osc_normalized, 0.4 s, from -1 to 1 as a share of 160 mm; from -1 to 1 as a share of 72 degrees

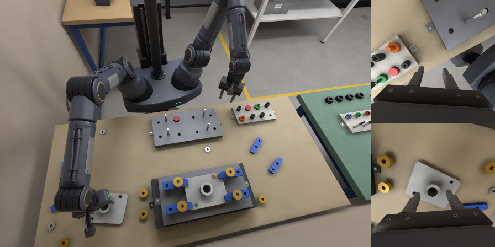R 611 -390 64, 0 0 -100, 14 -99 0, 68. L 298 286 83, 0 0 -100, -70 -72 0, 48. Base. Camera 769 -155 833, -45 21 -87, 34 94 6

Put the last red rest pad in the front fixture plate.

[0.001, 0.002, 0.000, 0.000, 0.000, 0.000, -0.23, 0.254, 0.518, -0.036, -0.005, 0.000, -0.098, 0.13, 0.000, 0.000, 0.000]
